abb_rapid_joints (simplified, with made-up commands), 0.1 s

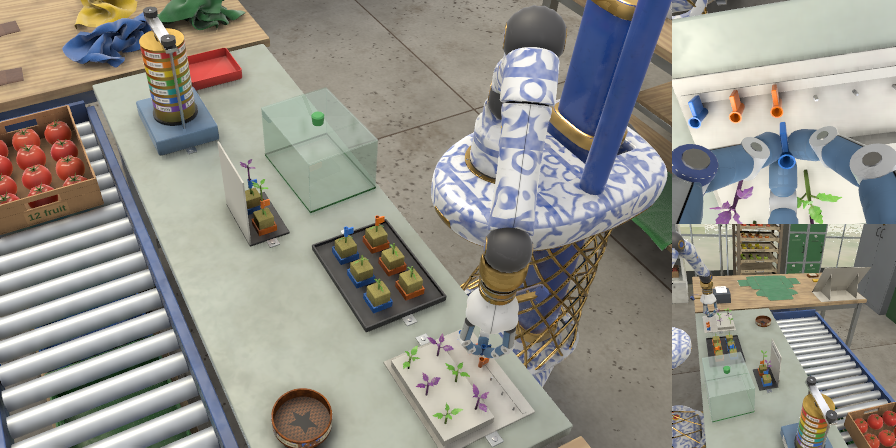R joints -49 36 4 106 -4 38 3, 346 357 74, 1 0 -100, 62 79 1, 4, tips 0 -9 146, 10 5 146, -8 4 145. Torso joints 545. Base. Camera 909 907 1105, -32 -64 -70, -90 44 0
MoveAbsJ [-48.5,35.6,3.7,106.3,-4.1,37.6,3.0], v10, fine, tool0;
g_MoveTo 3.6;
Set_thumb [0.0,-8.9,145.8];
Set_index [10.0,5.2,146.1];
Set_middle [-8.3,4.2,145.3];
Set_torso [544.6];
Set_base [0.0,0.0,0.0];

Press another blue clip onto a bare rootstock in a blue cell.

MoveAbsJ [-43.3,30.4,3.7,111.4,-3.5,38.0,-2.5], v300, fine, tool0;
g_MoveTo 0.0;
Set_thumb [0.0,2.1,139.8];
Set_index [-6.1,-3.8,136.2];
Set_middle [5.5,-2.7,136.5];
Set_base [0.1,0.0,0.0];
